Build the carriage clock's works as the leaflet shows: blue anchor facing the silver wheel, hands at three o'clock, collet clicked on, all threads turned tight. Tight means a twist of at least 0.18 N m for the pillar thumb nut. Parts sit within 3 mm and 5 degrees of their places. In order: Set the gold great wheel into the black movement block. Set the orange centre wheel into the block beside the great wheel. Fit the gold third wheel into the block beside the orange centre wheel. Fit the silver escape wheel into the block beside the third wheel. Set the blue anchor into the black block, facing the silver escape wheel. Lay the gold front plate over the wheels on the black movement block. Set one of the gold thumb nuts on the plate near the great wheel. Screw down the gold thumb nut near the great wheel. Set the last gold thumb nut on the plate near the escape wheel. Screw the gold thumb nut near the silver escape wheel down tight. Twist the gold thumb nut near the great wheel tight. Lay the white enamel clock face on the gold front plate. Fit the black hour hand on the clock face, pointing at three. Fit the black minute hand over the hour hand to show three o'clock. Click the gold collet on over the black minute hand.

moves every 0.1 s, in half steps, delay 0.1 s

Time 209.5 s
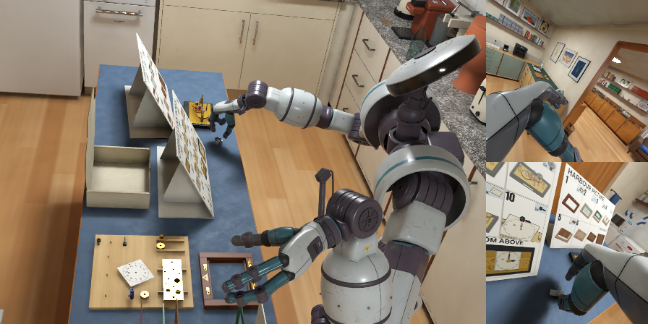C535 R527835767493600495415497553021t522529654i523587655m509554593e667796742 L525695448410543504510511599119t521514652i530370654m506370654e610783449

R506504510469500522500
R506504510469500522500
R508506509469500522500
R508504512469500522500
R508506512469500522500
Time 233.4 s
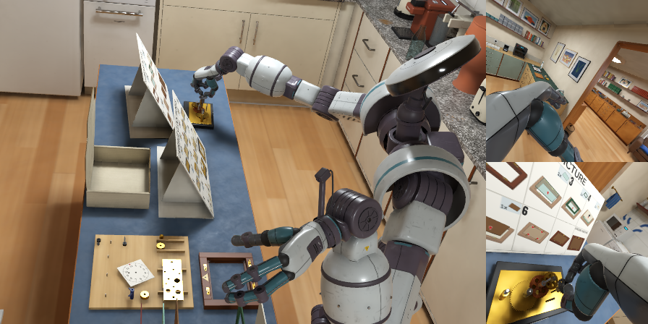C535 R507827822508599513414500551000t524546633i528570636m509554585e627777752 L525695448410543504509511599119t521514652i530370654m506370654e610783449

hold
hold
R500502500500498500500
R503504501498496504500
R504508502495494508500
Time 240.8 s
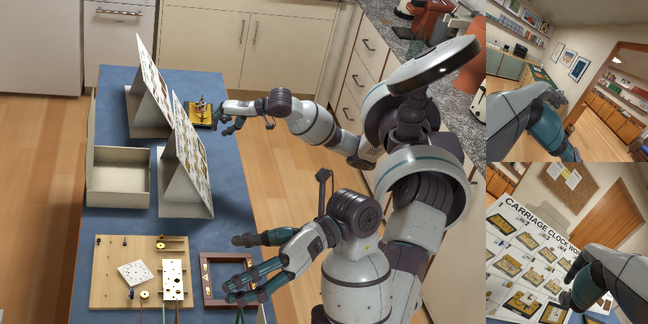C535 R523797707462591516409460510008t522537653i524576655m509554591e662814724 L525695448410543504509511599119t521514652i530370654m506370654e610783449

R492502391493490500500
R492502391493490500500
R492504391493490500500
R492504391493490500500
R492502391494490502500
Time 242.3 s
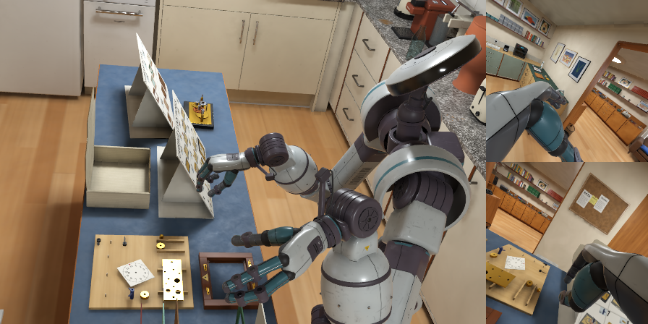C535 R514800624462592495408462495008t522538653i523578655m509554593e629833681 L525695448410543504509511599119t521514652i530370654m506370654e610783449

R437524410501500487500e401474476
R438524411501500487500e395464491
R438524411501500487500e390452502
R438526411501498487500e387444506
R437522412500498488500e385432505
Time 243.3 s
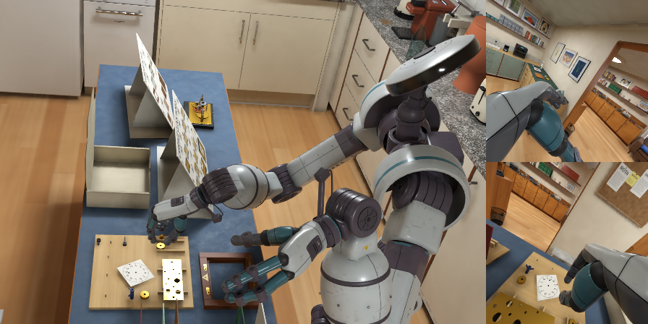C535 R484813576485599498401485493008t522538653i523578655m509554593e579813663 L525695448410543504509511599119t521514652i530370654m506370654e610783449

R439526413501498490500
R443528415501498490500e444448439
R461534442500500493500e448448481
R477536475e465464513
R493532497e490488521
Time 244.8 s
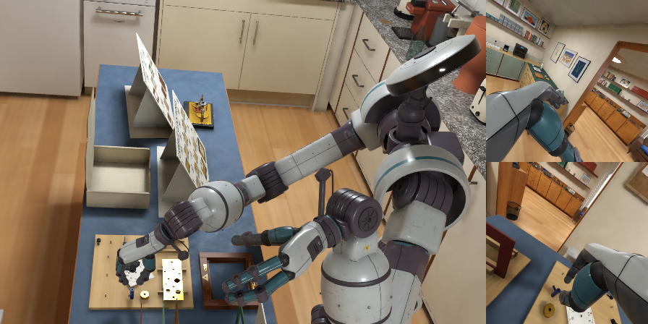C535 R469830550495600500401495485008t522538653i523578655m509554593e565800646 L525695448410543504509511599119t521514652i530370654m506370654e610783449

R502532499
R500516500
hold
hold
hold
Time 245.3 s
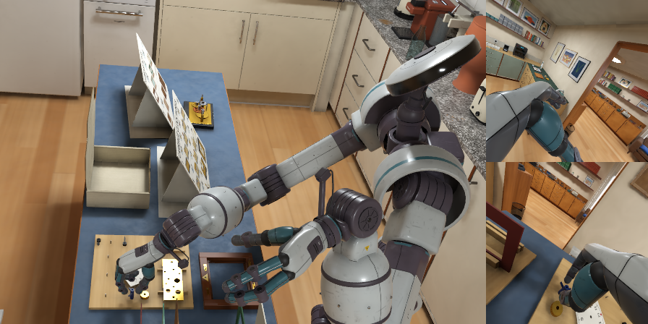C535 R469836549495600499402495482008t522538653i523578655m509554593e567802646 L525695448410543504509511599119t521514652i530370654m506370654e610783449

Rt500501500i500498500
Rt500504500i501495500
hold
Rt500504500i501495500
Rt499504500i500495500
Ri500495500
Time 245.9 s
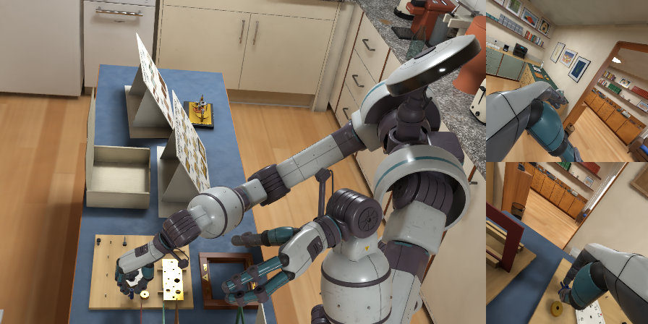C535 R469836549495600499402495482000t522543653i524572655m509554593e567802646 L525695448410543504509511599119t521514652i530370654m506370654e610783449

Rt500499500
Rt501502499i501497499m500500499
Rt501503499m500500496
Rt501506499i501497499
Rm500500496
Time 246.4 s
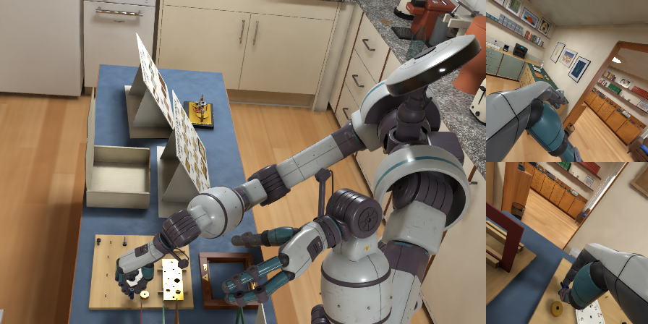C535 R469836549495600499402495482000t521542653i525570655m509554590e567802646 L525695448410543504509511599119t521514652i530370654m506370654e610783449

Ri500496499m500500497
Rm500500497
hold
R500494500
R500488500
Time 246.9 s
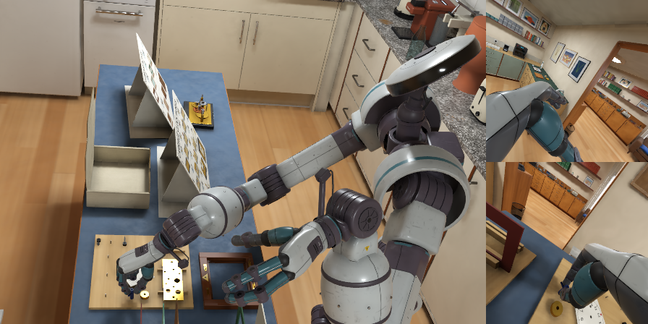C535 R469836549495600499402495482000t522543653i524570655m509554586e567802646 L525695448410543504509511599119t521514652i530370654m506370654e610783449

R500478500
R500468500e489488505
R500454500e484482505
R500446500
R500452500
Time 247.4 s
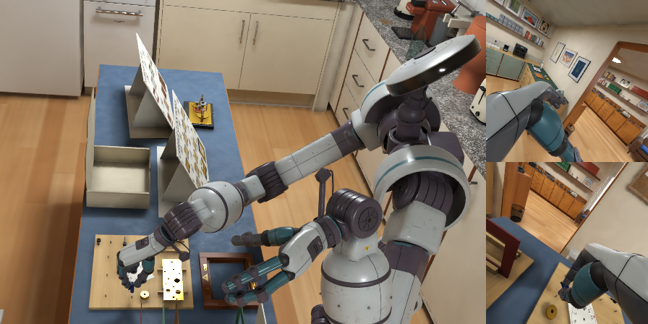C535 R469826549494600499402494482000t522543653i524570655m509554586e564799647 L525695448410543504509511599119t521514652i530370654m506370654e610783449

R500462500
R500478500
hold
hold
hold
hold
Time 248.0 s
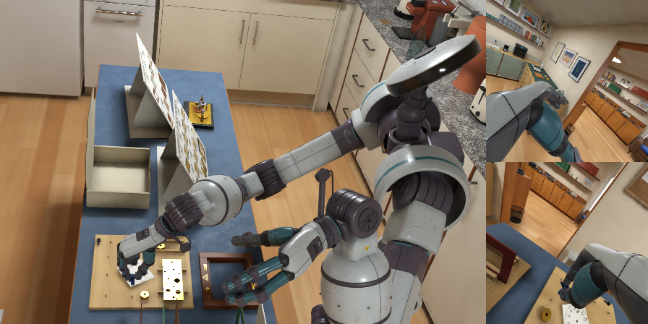C535 R469821549495600499402495482000t522543653i524570655m509554586e562797647 L525695448410543504509511599119t521514652i530370654m506370654e610783449

R502500499e516518480
Re533536460
Re544542446
Re543538441
Re544534439
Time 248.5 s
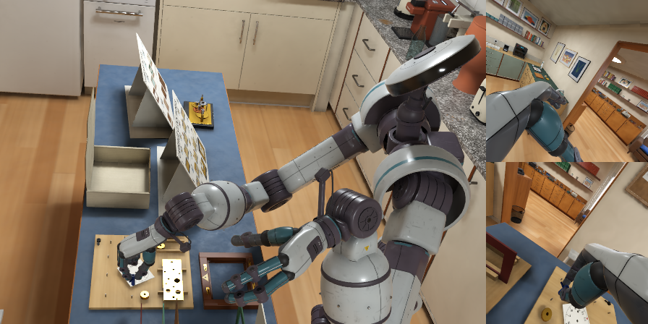C535 R469821549495600498402495482000t522543653i524570655m509554586e568803640 L525695448410543504509511599119t521514652i530370654m506370654e610783449

R500504500e544532436
Re536520448
hold
hold
hold
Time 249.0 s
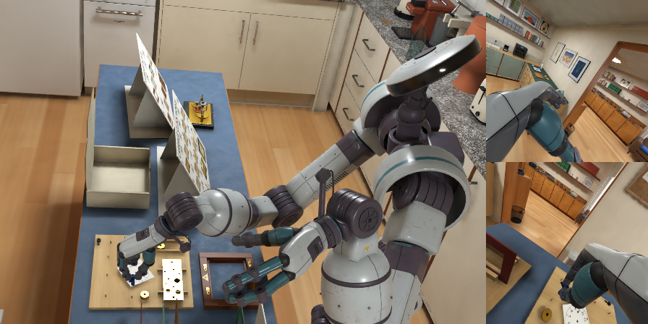C535 R469821549495600499402495482000t522543653i524570655m509554586e577809627 L525695448410543504509511599119t521514652i530370654m506370654e610783449

hold
hold
R517492522499500503500e500508540
R535484547499502506500e496514590
R550478575498504511500e495512634
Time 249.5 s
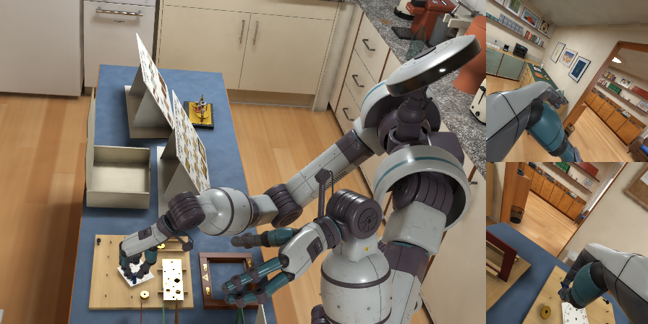C535 R472820553492600499402492483000t522543653i524570655m509554586e577811636 L525696447410543504510511599119t521514652i530370654m506370654e610783449

R559474588496504512500e508514638
R565472594495504510500e529522619
R567474590497504509500e555538581
R566474588497506509500e567542567
R566472591497506509500
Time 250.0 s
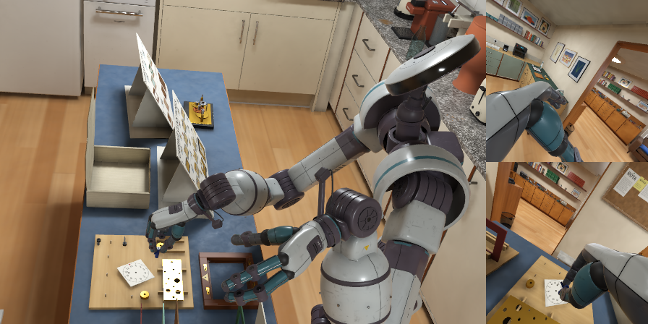C535 R486814574482598496403481487000t522543653i524570655m509554586e583816660 L525695448410543504510511599119t521514652i530370654m506370654e610783449

R565474594498506511500
R566474595498504511500
R565474594498504511500
R564472592498506511500e566508584
R564472592498506511500
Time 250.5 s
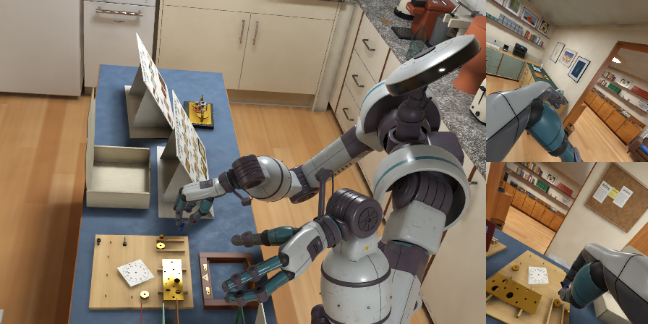C535 R502806598471595493405470492000t522543653i524570655m509554586e600823680 L525695448410543504510511599119t521514652i530370654m506370654e610783449

R564474592498506511500
R560476597499506510500
R553478601500508507500e573488584
R544480605500512507500e570480583
R533486607500514504500
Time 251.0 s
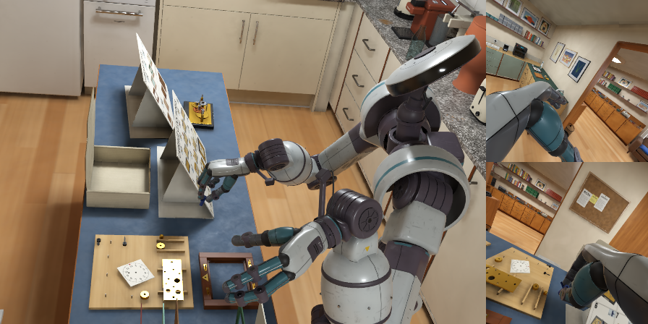C535 R516800623462592493408462498000t522543653i524570655m509554586e619823702 L525695448410543504510511599119t521514652i530370654m506370654e610783449

R525490610504514502500
R518492610504516500500
R514494610504518500500e554464565
R509496611503518501500
R509494611504516500500
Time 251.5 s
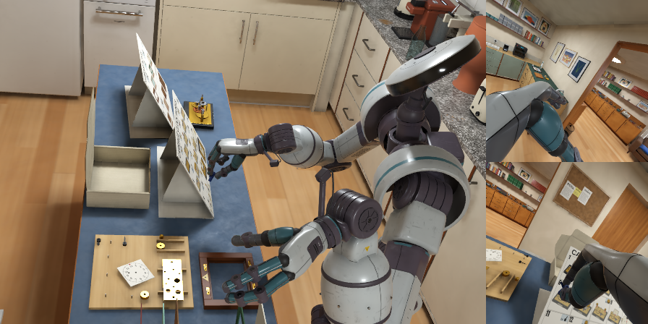C535 R521797652460591500409460510000t522543653i524570655m509554586e636815721 L525695448410543504510511599119t521514652i530370654m506370654e610783449

R512496611504518500500
R512494611504518500500e553458554
R511496609504518500500e554456551
R511494609504518500500e552456545
R509494611504518500500e554458539
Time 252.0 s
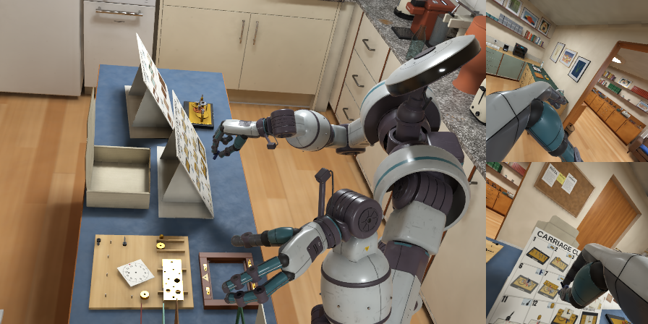C535 R524796681461592509411460523000t522543653i524570655m509554586e650804736 L525695448410543504510511599119t521514652i530370654m506370654e610783449

R509496611504516500500
R506498610503516498500
R505500611502516499500
R500504612501514497500e537464524
R493508611498512494500e526462526
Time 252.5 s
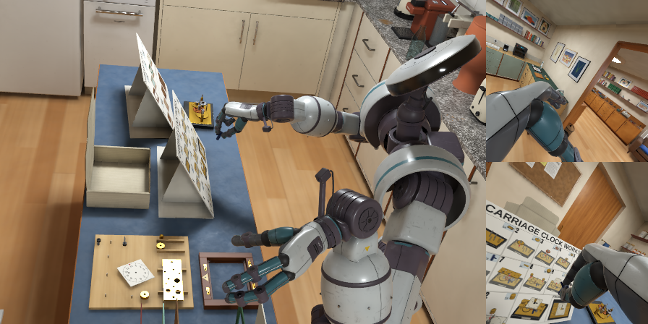C535 R525796710463592515415460534000t522543653i524570655m509554586e664794744 L525695448410543504510511599119t521514652i530370654m506370654e610783449

R489510612497510492500e515464524
R486512611497510492500e509468521
R486516611496510491500
R483514611496510491500
R483514611495508492500
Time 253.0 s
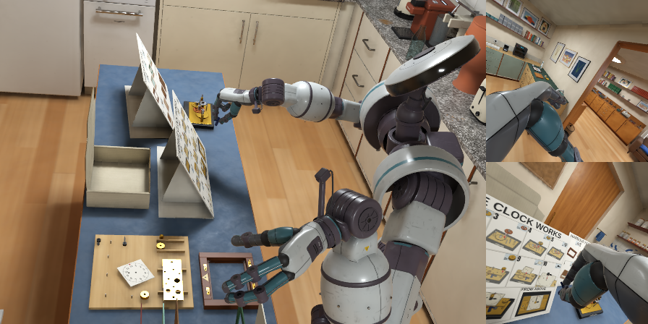C535 R522800739472595515415468543000t522543653i524570655m509554586e668785750 L525695448410543504510511599119t521514652i530370654m506370654e610783449

R483518611495508492500
R484516612495508492500e485464521
R483516611495508489500
R483516611495508489500
R483518611495508492500
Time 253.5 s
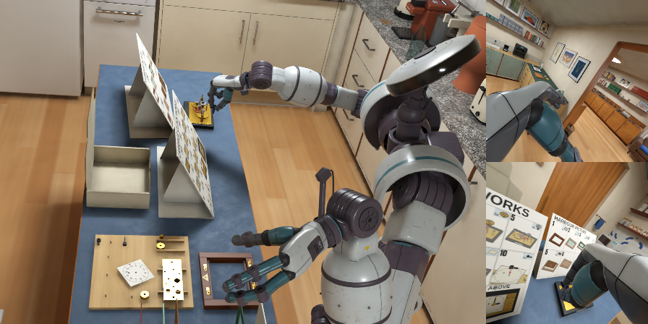C535 R518804768482598511416479550000t522543653i524570655m509554586e664776756 L525695448410543504509511599119t521514652i530370654m506370654e610783449

R482516613495508492500
R483516611496508491500
R483516611496508491500
R483516611495508492500
R485518610495508492500t500504499
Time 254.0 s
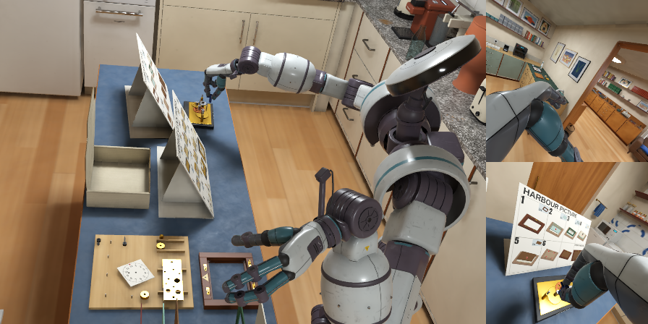C535 R513809797492599507418490557000t522543653i524570655m509554586e654768760 L525695448410543504509511599119t521514652i530370654m506370654e610783449

R485524602497508492500
R487534587498508494500
R492542550
R496544517502502499500
R500530500
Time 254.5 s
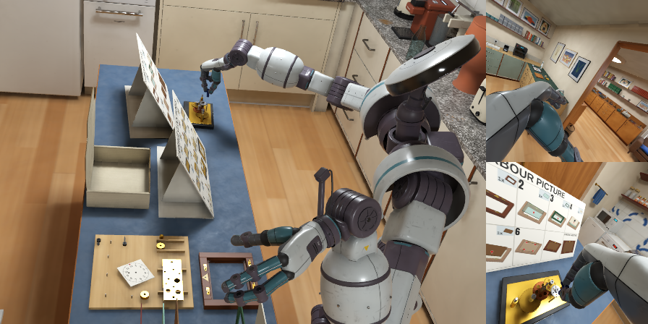C535 R510818817498600503421497562000t521543653i524570655m509554586e639769758 L525695448410543504509511599119t521514652i530370654m506370654e610783449

hold
hold
hold
hold
hold
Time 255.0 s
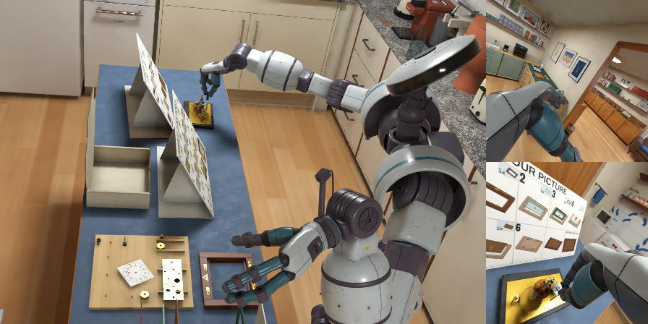C535 R510820817498600504421496562000t521543653i524570655m509554586e639770758 L525695448410543504509511599119t521514652i530370654m506370654e610783449

R499504498
R501508497
R501510497
R502510499
R500512500
R500512500
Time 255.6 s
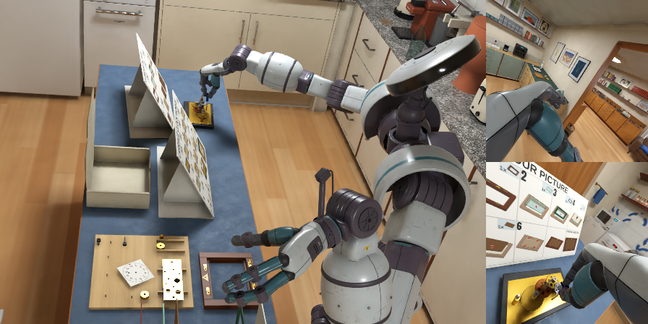C535 R510821817498600504421496562000t521543653i524570655m509554586e639771758 L525695448410543504509511599119t521514652i530370654m506370654e610783449

R500508500
R500506500
R500506500
R501506502
R501506502
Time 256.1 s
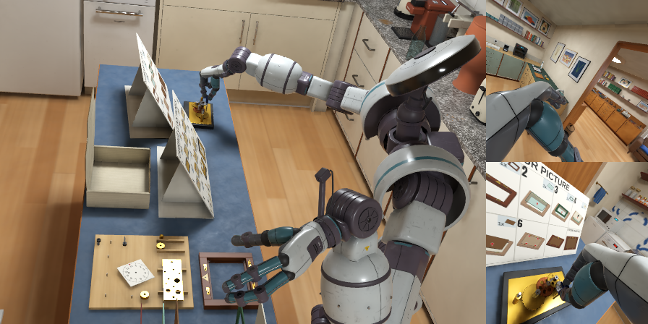C535 R510824817498600504421496562000t521543653i524570655m509554586e639772757 L525695448410543504509511599119t521514652i530370654m506370654e610783449

R500506500
R500506500
R500504500
R500504500
hold
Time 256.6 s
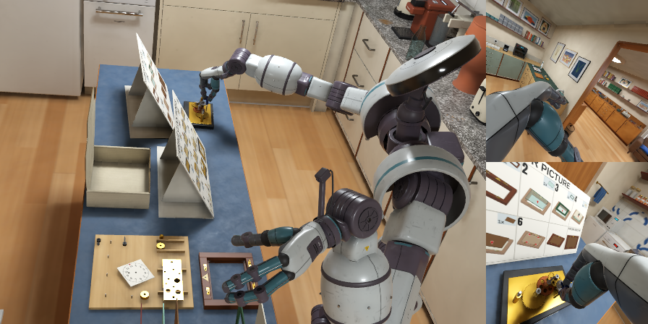C535 R511825817498600504421496562000t521543653i524570655m509554586e639772757 L525695448410543504509511599119t521514652i530370654m506370654e610783449

hold
hold
R501502502
R501504502
R501508502
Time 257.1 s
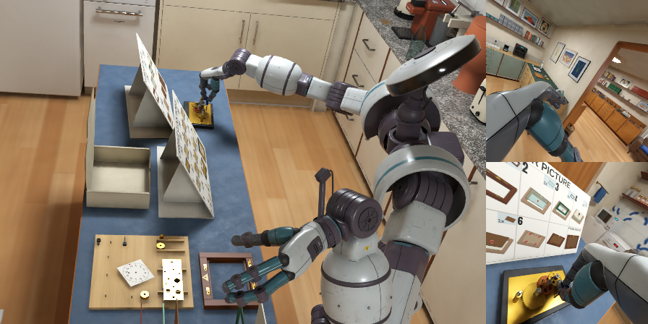C535 R511826817498600504421496562000t521543653i524570655m509554586e639772757 L525695448410543504509511599119t521514652i530370654m506370654e610783449

R499510503
R500510500
R500510500
R500500500
hold
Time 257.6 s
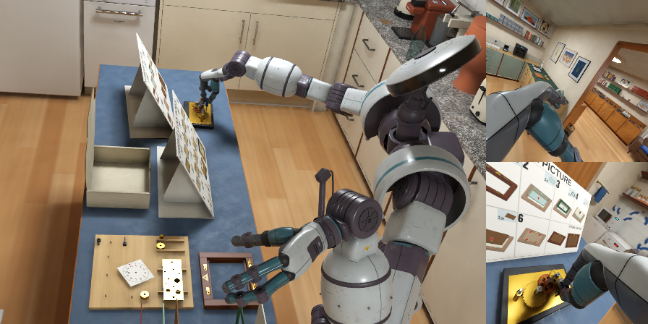C535 R511828817498600504421496562000t521543653i524570655m509554586e639773756 L525695448410543504509511599119t521514652i530370654m506370654e610783449

hold
hold
hold
hold
hold
